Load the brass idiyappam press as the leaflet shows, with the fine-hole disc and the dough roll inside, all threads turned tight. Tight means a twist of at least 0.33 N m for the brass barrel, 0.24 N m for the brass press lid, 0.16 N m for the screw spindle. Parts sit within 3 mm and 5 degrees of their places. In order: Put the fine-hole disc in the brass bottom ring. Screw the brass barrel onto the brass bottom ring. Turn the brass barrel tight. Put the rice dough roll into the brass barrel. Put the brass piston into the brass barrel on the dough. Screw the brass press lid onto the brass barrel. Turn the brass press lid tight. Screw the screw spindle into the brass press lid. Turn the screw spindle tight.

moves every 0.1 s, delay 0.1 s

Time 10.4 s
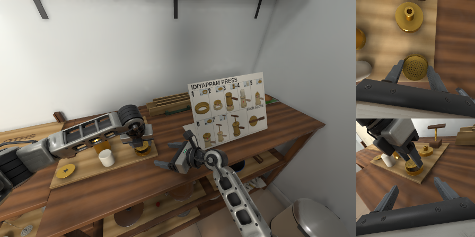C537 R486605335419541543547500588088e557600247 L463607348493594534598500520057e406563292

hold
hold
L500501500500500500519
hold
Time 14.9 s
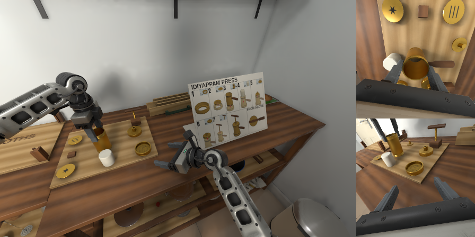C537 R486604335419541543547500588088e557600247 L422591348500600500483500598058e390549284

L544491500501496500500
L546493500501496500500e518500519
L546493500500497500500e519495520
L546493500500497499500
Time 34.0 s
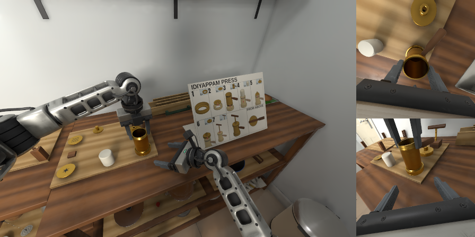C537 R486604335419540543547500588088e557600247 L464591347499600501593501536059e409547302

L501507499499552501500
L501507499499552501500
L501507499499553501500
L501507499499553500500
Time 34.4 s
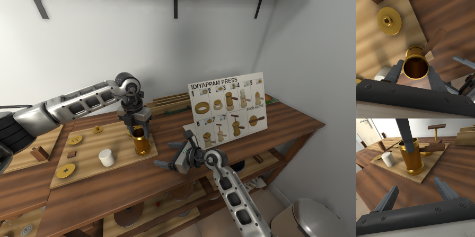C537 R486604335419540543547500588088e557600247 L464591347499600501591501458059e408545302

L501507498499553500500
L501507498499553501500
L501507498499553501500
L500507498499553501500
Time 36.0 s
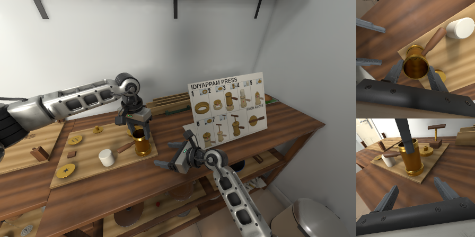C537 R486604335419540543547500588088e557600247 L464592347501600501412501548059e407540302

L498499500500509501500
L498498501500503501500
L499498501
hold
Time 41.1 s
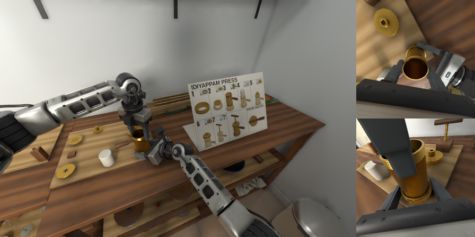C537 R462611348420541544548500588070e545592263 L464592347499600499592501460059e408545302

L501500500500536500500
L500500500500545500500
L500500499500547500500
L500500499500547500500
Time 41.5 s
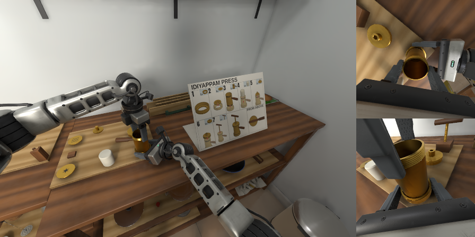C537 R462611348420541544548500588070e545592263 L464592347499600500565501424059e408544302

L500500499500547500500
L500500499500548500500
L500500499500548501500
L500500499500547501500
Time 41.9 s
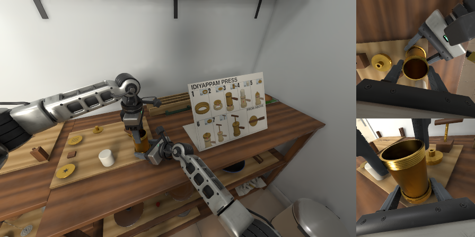C537 R462611348420541543548500588070e545592263 L464592347500600501497501400059e407543302

L500500499500546500500
L500500499500539500500
L500500499500530500500
L500500499500526500500
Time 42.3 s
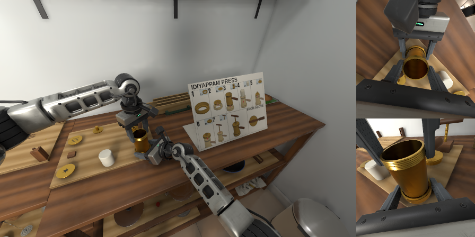C537 R462611348420541543548500588070e545592263 L464592347500600502435501424059e407542301

R500500500500500501500 L500500499500524500500
L500500499500516500500
L500500500499506500500
hold
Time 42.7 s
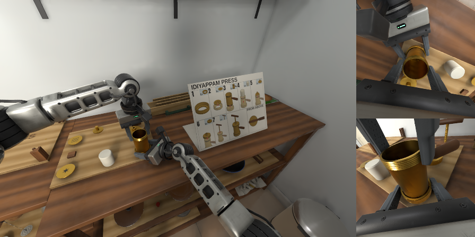C537 R462611348420541544548500588070e545592263 L464592347500600502413501450059e407542301

hold
L499500499500523500500
L499500499500544500500
L499500500500541500500
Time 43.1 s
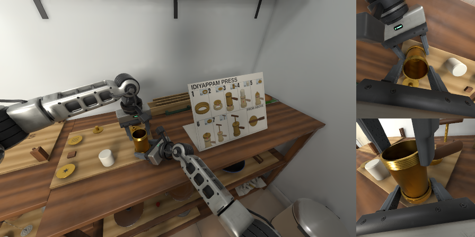C537 R462611348420541543548500588070e545592263 L464592347500600501407501464059e407541301

L499500500500530500500
L499500500500526500500
L499500500500524500490
R500500500500499500490 L500500500500515500490
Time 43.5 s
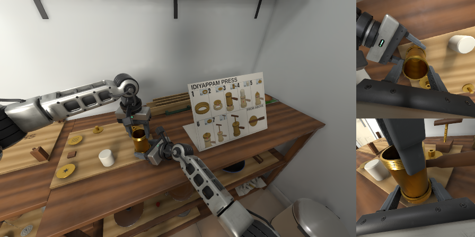C537 R462611348420541544549500587069e545592263 L463592347501600501401501515058e406541301

R500500500500499500490 L500500500500506500490
R500500500500498500490
hold
L500500499500503500500
hold
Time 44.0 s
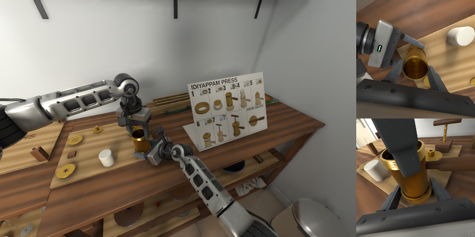C537 R462611348420541545549500587069e544592263 L463592347501600501403501526058e406541301

hold
L500500500500502500514
hold
hold
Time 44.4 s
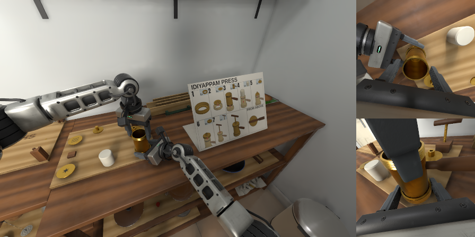C537 R462611348420541544548500588069e545592263 L463592347501600501404501527072e406541301

hold
L500494499500498500500
L500484499499494500500
L500479500498485500500
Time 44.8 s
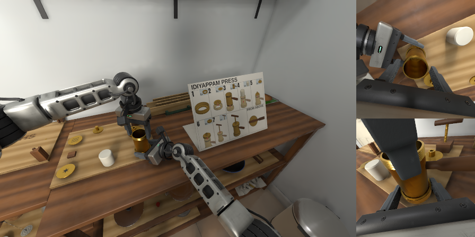C537 R462611348420541544548500588069e545592263 L463590346501600501403501525072e406540301

L500482500498472500500
L497487498497463500500
L494492496497461499500
L491497494497461498500
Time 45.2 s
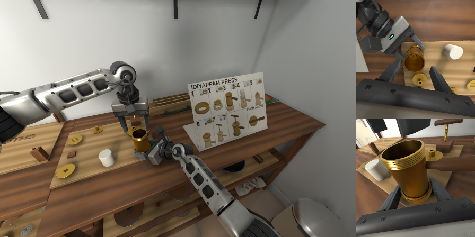C537 R462611348420541544548500588069e545592263 L463583346502600497402501480072e407538302

L489501493497461497500e486500490
L488503493498460497500e484500488
L487504493498460497500e483502486
L486504492498461497500e483502485
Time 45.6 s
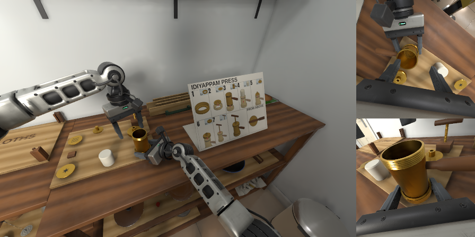C537 R462611348420541544548500588069e545592263 L458583343508600496431503428072e401538298

L486504492498461497500e483501484
L487505493498461497500e483501483
L487505494499461497500
L486504494500461497500
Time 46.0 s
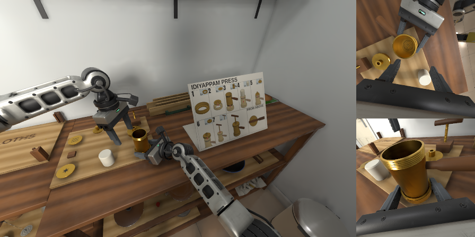C537 R462611348420541544548500588069e545592263 L451585340514599500485502401072e393538291

L485504494500460497500
L485504494501460496500
L485505494502461497500
L485504494502461497500
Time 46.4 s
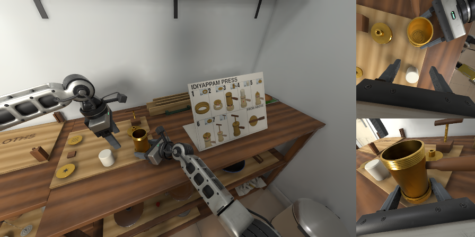C537 R462611348420541544548500588069e545592263 L445587337516598511544502410072e386538282

L485504495503461497500
L484505495503461498500
L485505494503460498500
L485505494503460497500
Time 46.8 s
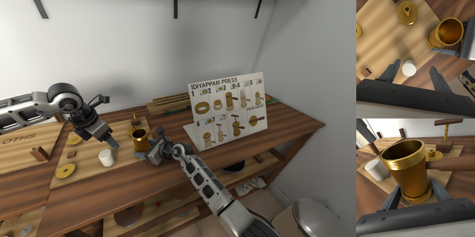C537 R462611348420541544548500588069e545592263 L438589335509597523588503452072e381537274

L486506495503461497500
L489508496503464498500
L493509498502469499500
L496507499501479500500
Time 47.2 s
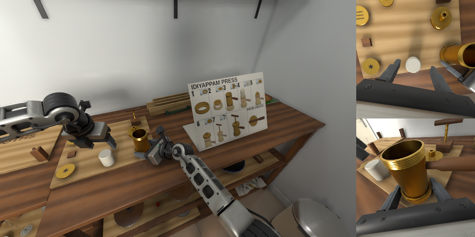C537 R462611348420541544548500588069e545592263 L432592333498596529600500507072e379537270

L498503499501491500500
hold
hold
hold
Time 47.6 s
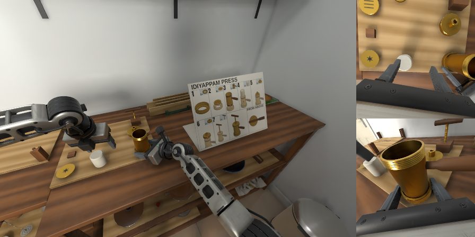C537 R462611348420541544548500588069e545592263 L432594333494595530598500520072e379538271

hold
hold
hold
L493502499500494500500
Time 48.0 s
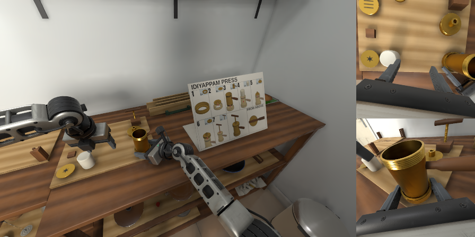C537 R462611348420541544548500588069e545592263 L432594333494595530598500520072e379538270

L486504498500487500500
L483505497500484500500
L482505497500483500500
L481506496500483500500
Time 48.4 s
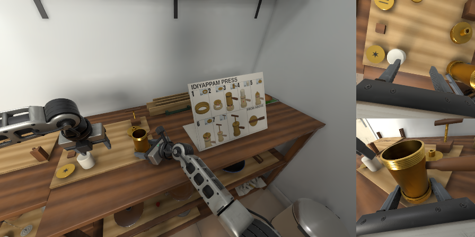C537 R462611348420541544548500588069e545592263 L426596332489595528592500538072e378538269

L482507496500483501500
L485509497500486501500
L489511498500490500500
L494513499500495500500
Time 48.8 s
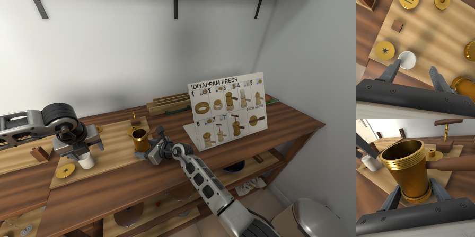C537 R462611348420541544548500588069e545592263 L418599330482595524581500559072e378537267

L498514499e501500502
L500513500
hold
L501500500
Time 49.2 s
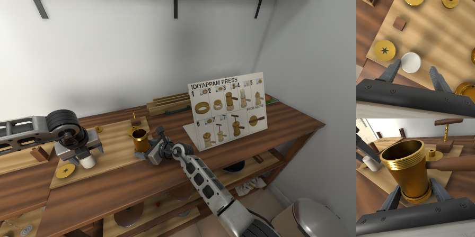C537 R462611348420541544548500588069e545592263 L417604330481595524579501561072e378538267

hold
L500499500500499500500
L495494500500494499500
L491489500501489499500
L490492500501488500500
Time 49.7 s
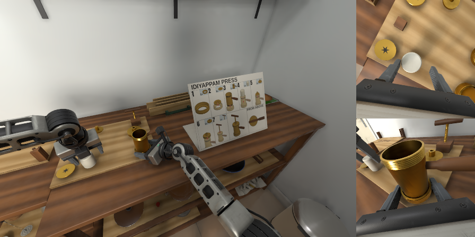C537 R462611348420541544548500588069e545592263 L417603330481595523577500564072e378537267

L492498500500490500500
L495506500500494500500
L499511500
L500508499
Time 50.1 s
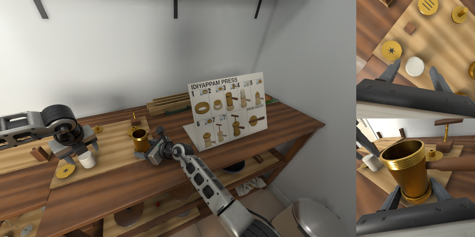C537 R462611348420541544548500588069e545592263 L413602330478595521567499574072e377537266

hold
L500500500
hold
L500500500500500500463
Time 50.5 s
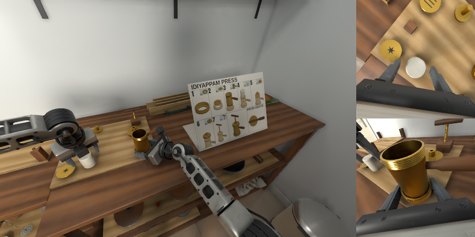C537 R462611348420541544548500588069e545592263 L413604330478595521567500575072e377538267

L500500500
hold
hold
L500499500500501500500
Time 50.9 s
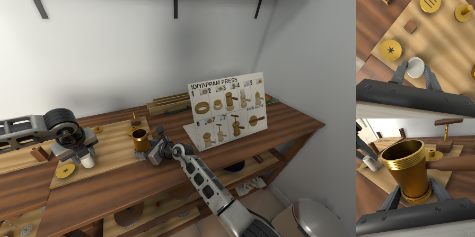C537 R462611348420541544548500588069e545592263 L413604330477595521567500575040e377538267

L500489500500502500500
L503476501500504500500
L513467505500509500500
L525465510500513500500
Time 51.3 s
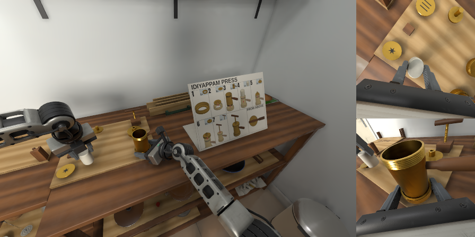C537 R462611348420541544548500588069e545592263 L414597330479595522570500571038e377536266

L536469514500514500500
L543475516500514500500
L546478517500514500500e521503537
L547479516500514500500e524500537
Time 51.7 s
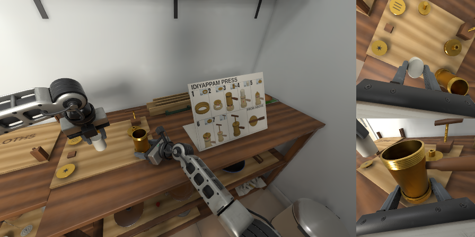C537 R462611348420541544548500588069e545592263 L431584337484595526584499554038e382538276

L547479516500513500500
L547480517500513500500
L546483517500514500500
L543488515500515500500
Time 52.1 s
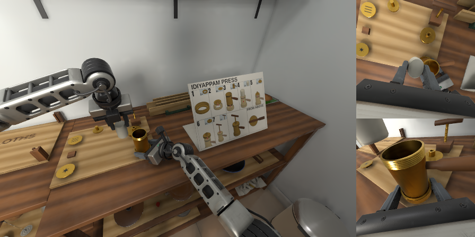C537 R462611348420541544548500588069e545592263 L452574344489595529594500535038e394538292

L530499510500512500500
L516509506501509500500
L506509502
hold
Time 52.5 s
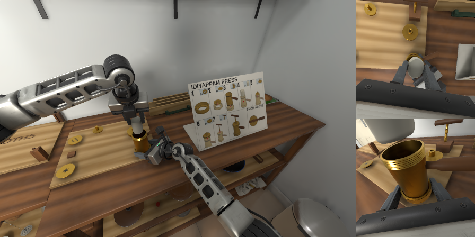C537 R462611348420541544548500588069e545592263 L464575348494595530598500519038e404538300

hold
hold
L499504500
L499509499499501499500
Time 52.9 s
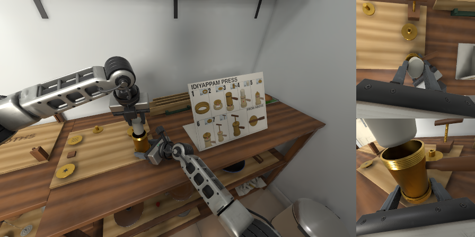C537 R462611348420541544548500588069e545592263 L464576348494595530598500519038e404539300

L499511499
L499512500500500500500
L500515500
L500517500
